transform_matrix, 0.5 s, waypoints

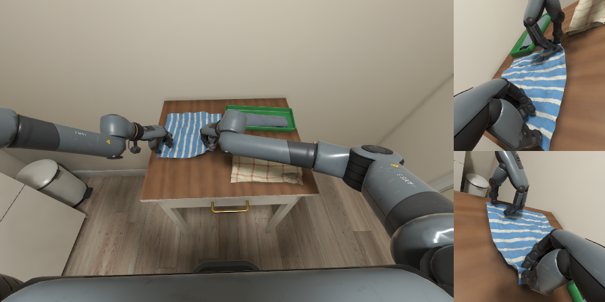R 583 52 848, 0 3 -100, 75 67 2, 0, tips 18 42 122, 24 58 125, 6 56 124, -13 52 121. L 593 248 829, 1 -2 -100, -70 71 -2, 30, tips 17 -23 124, 26 -70 125, 6 -70 125, -15 -70 121. Base. Head -2 54. Camera 124 -3 1440, 59 -2 -81, -3 -100 0
right matrix: -0.666 0.746 -0.003 0.583 0.745 0.666 0.027 0.052 0.022 0.016 -1.000 0.848; gripper: 0.000; thumb: 0.018 0.042 0.122; index: 0.024 0.058 0.125; middle: 0.006 0.056 0.124; ring: -0.013 0.052 0.121
left matrix: -0.710 -0.704 0.013 0.593 -0.704 0.710 -0.017 0.248 0.003 -0.021 -1.000 0.829; gripper: 0.030; thumb: 0.017 -0.023 0.124; index: 0.026 -0.070 0.125; middle: 0.006 -0.070 0.125; ring: -0.015 -0.070 0.121
base: 0.000 0.000 0.000
head: -0.029 0.942

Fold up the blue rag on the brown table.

right matrix: -0.666 0.746 -0.003 0.583 0.745 0.666 0.026 0.052 0.021 0.015 -1.000 0.848; thumb: 0.019 0.052 0.118; index: 0.023 0.049 0.121; middle: 0.006 0.053 0.123
left matrix: -0.683 -0.731 0.012 0.590 -0.731 0.683 -0.016 0.251 0.003 -0.020 -1.000 0.820; thumb: 0.017 -0.024 0.124
head: -0.031 0.943
